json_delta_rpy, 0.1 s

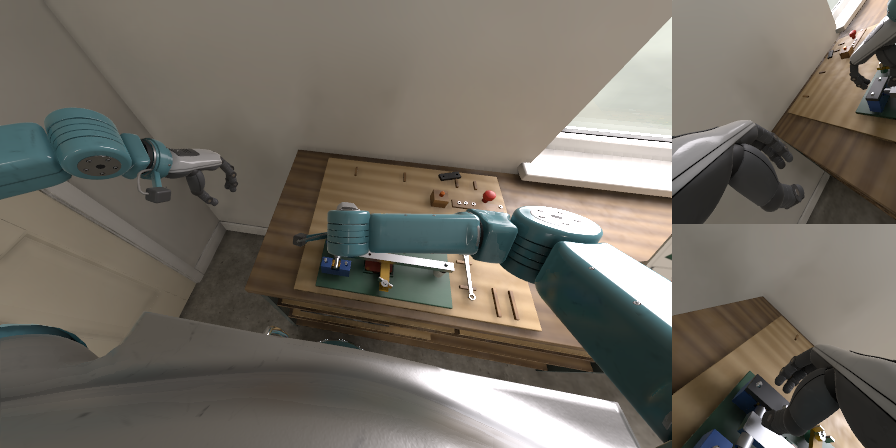R 414 40 90, 1 1 -100, 100 1 1, 37, tips 16 19 125, 24 71 126, 6 71 126. L 411 320 199, 0 0 -100, -94 34 0, 33, tips 15 -23 124, 23 -70 126, 7 -71 126. Base. Camera 130 12 588, 53 9 -85, 17 -99 0

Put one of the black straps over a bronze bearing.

{"right": {"position": {"x": 0.2, "y": 0.2, "z": 10.8}, "grip": 0.36, "thumb": {"thumb_x": -0.2, "thumb_y": 4.3, "thumb_z": -0.2}}}
